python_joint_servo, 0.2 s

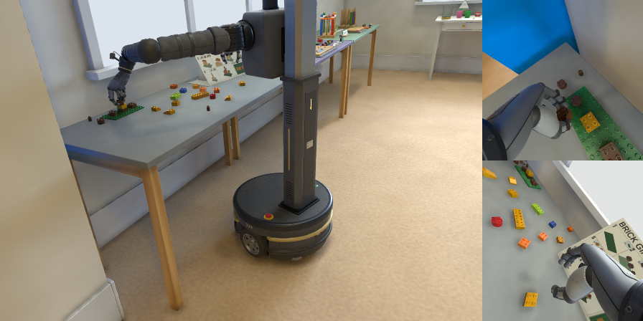R joints 90 56 -88 124 75 -58 27, 469 -123 903, 0 0 -100, 70 71 0, 46, tips 15 16 124, 23 77 126, 6 77 125, -10 40 66, -21 40 59. L joints 85 75 -92 91 60 -91 125, 504 555 835, 19 -11 -98, 23 -96 16, 23, tips 15 -27 124, 24 -64 125, 6 -66 125, -10 -41 57, -22 -41 52. Torso joints 589. Base. Camera -1044 1208 1266, 67 -60 -44, -69 -72 -6
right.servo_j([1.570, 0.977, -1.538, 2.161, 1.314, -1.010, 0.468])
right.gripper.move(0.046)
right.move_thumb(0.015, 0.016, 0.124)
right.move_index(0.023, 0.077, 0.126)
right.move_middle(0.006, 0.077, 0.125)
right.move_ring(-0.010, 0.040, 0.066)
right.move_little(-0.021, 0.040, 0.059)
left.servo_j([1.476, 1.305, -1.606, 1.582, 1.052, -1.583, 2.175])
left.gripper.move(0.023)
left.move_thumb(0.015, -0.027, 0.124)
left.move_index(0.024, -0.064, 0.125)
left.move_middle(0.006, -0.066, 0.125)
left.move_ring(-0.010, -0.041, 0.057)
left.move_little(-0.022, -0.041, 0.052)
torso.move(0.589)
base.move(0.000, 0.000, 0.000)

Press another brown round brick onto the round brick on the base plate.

right.servo_j([1.569, 0.977, -1.538, 2.160, 1.315, -1.009, 0.467])
left.servo_j([1.471, 1.292, -1.615, 1.441, 1.064, -1.499, 2.133])
left.gripper.move(0.008)
left.move_thumb(0.019, -0.059, 0.111)
left.move_index(0.021, -0.047, 0.119)
left.move_middle(0.005, -0.051, 0.119)
left.move_ring(-0.011, -0.042, 0.056)
left.move_little(-0.021, -0.042, 0.051)
